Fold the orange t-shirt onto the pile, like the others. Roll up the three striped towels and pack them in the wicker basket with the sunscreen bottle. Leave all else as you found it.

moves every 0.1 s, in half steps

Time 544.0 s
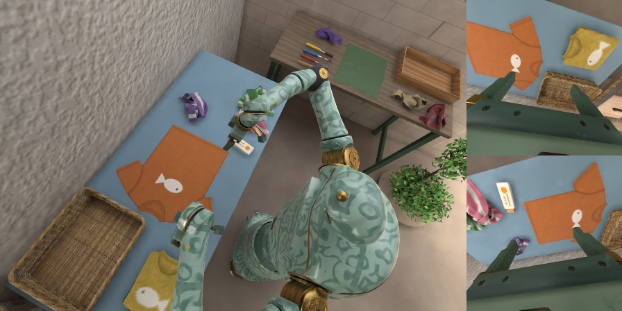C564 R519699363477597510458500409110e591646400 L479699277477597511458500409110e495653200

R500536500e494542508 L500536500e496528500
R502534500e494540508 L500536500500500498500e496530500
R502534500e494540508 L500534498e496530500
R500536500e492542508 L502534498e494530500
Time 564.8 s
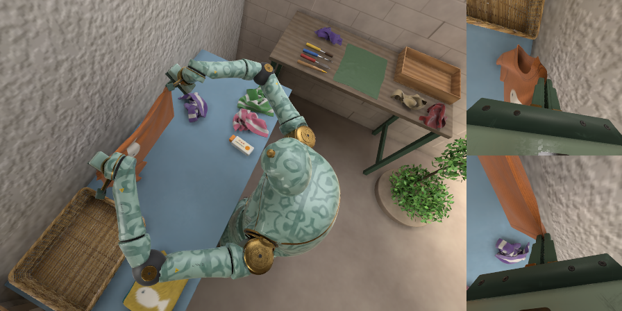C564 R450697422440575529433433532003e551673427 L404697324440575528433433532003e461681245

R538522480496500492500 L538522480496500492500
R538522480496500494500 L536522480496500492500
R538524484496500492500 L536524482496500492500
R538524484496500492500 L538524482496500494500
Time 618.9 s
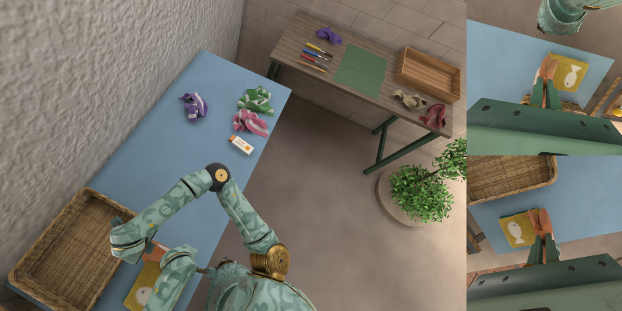C564 R449713262500600500543500590007e504667308 L481713246500600500457500410008e460662178

hold
hold
hold
hold
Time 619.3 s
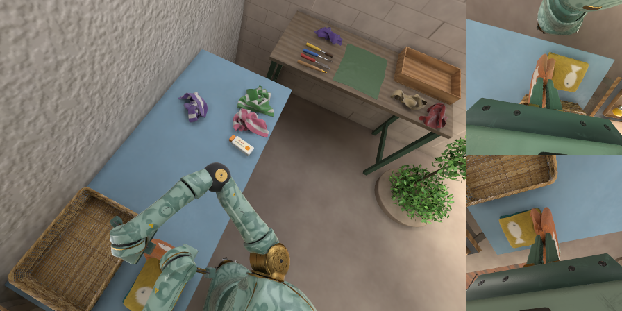C564 R449713262500600500543500590007e504667308 L481713246500600500457500410008e460662178

hold
hold
hold
hold
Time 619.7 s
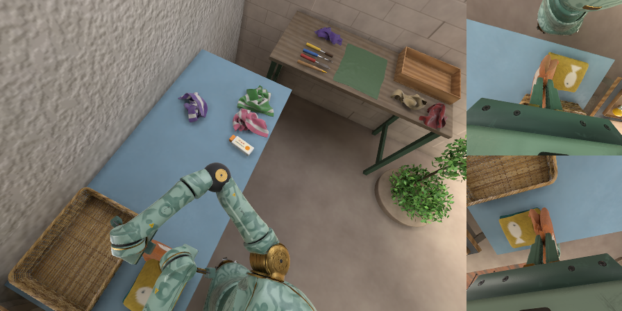C564 R449713262500600500543500590007e504667308 L481713246500600500457500410008e460662178

hold
hold
hold
hold
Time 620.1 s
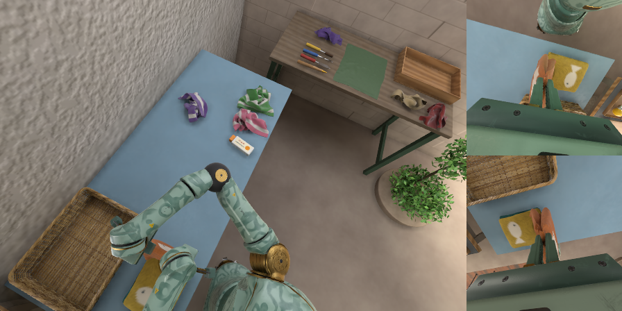C564 R449713262500600500543500590007e504667308 L481713246500600500457500410008e460662178

hold
hold
hold
hold
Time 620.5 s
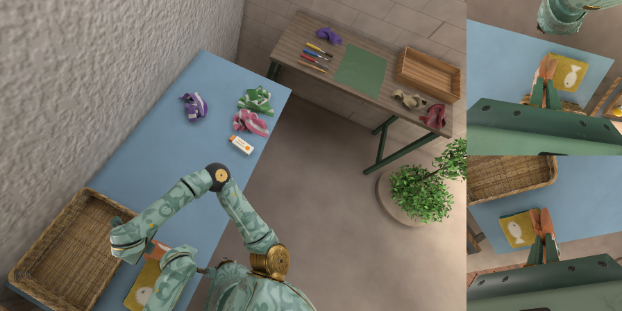C564 R449713262500600500543500590007e504667308 L481713246500600500457500410008e460662178

hold
hold
hold
hold
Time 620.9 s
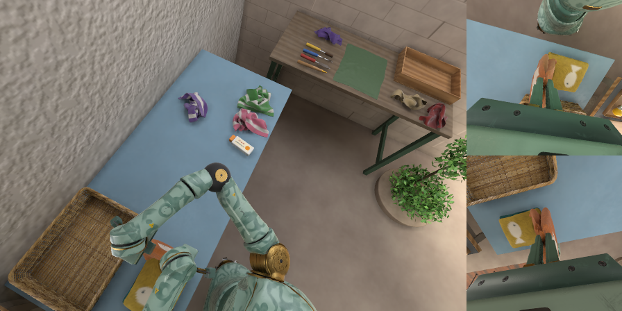C564 R449713262500600500543500590007e504667308 L481713246500600500457500410008e460662178

R506508508510500496500 L508508508510500494500
R512518516522500490500 L512518516522500490500
R512520516524500488500 L512522518526500488500
R512520514524500488500 L512522516524500488500
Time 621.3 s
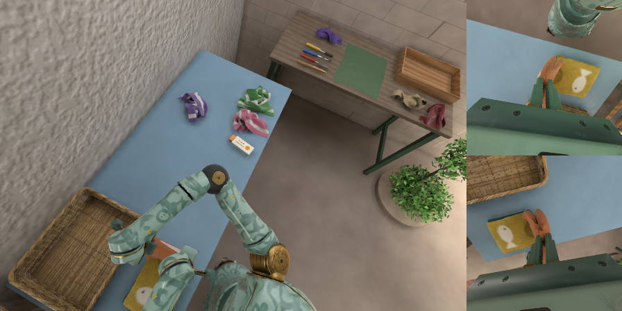C564 R451716264506599512543486589007e503665306 L483716249506599513457514411008e455669175

R506520506518500492500 L508522508516500492500
R500520496510500496500 L500522496510500496500
R498522490508500496500 L496524490508500496500
R496524488508500498500 L496524488508502496500
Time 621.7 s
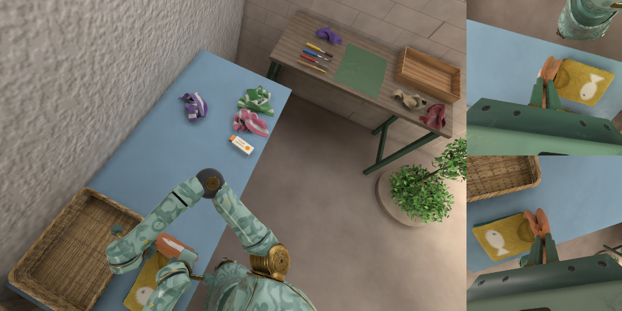C564 R451721265511597522542475587007e499664302 L484722249510597522458524412008e451676171

R496524490506500498500 L496522488508500496500
R496522490506500496500 L498522490506500496500
R494520486 L496520486504500498500
R492518480504500498500 L492518480504500498500
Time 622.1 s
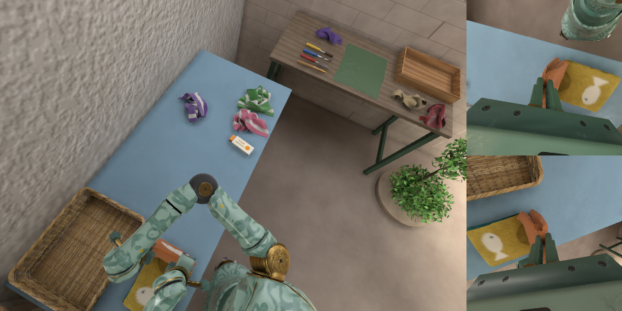C564 R450727262513596526541471586007e494666298 L483727247513596527459529414008e447681166

R492518478 L490518478504500498500
R490518480504500500500 L490518480e486528476
R492518480504500500500 L492518480502500498500e488528478
R492518480 L492518480504500498500
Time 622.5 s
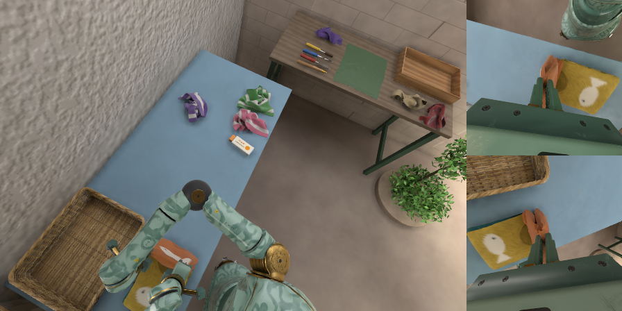C564 R448731257514595529541468585007e490668294 L480731242514595529459532415008e444687161

R490518480502500498500 L492518480
R492516480504500498500 L492518482502500500500
R496510488 L496512488
hold
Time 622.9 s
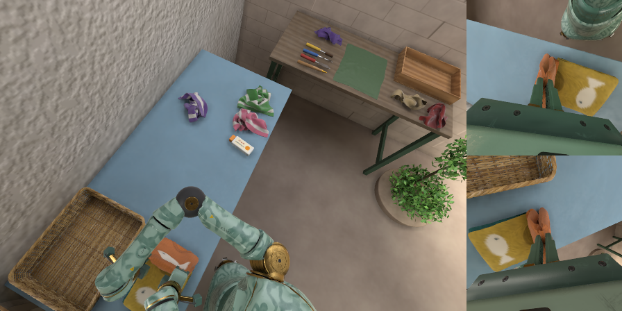C564 R446734254515594531541466585007e486670290 L479735238514594531459534415008e442690156

L502498500
hold
hold
hold
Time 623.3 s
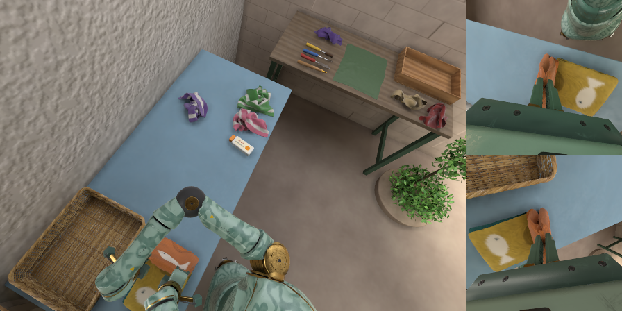C564 R446735254515594531541466585007e486670290 L479735238514594531459534415008e442690156

hold
hold
hold
R496508488 L496508488
R490518478 L490518478502500498500
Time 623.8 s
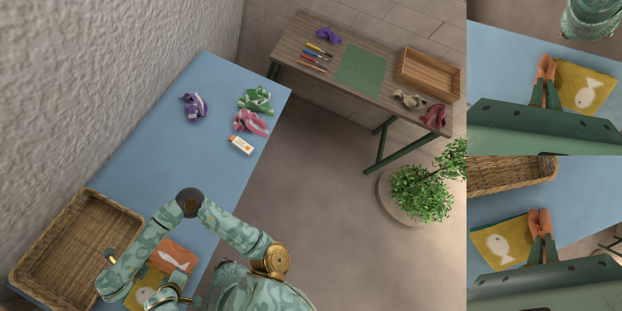C564 R445736252515594531541466585007e486671289 L478736237514594531459534415008e442691155

R488520474 L488520474
R488520474 L488520472
R490520474 L488520474
R490520474 L490522474
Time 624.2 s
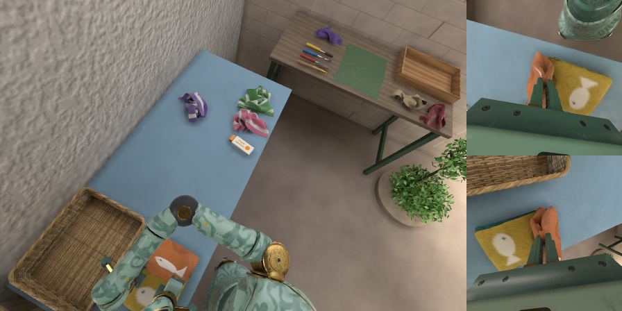C564 R443741246515594531541466585007e482674284 L475741231515594531460535415008e440695148

R488520474502500500500 L488522474
R488520474 L488520474
R490520476 L490520476
R490520476 L490520476502500500500
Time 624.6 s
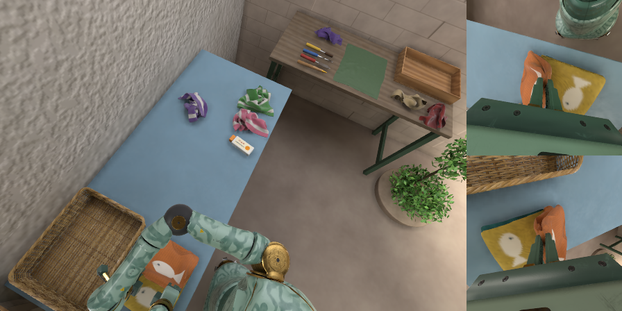C564 R440746241515594532541465584007e478678278 L473746225515594532460535415007e440699142

R490520474 L488520474
R488520474 L488520474
R488520474 L490520474
R490522474502498500500 L490520474
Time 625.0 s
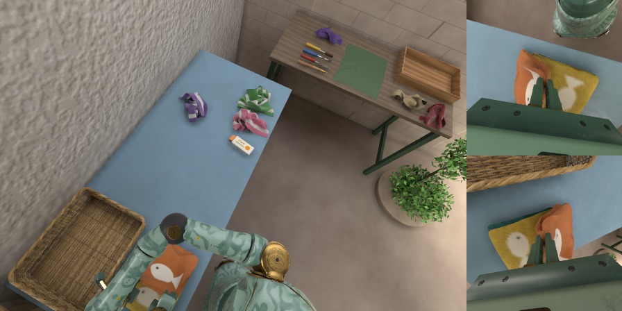C564 R437750235516593532541464584007e476681272 L470750220515593532460536416007e440703134

R488522476 L490522474e506526472
R488522476 L490524476e506526472
R490524476 L488526476
R490526476498500502500 L488524476
